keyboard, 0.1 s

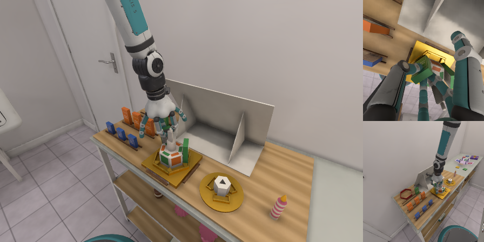R -64 369 490, 13 99 6, 40 1 -92, 14, tips 0 -18 147, 89 -29 145, 8 11 146, -8 11 146, -89 -29 145. Base. Camera 497, -1 55 83, 100 2 0

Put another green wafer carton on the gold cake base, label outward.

> a1 f2 s1 x14
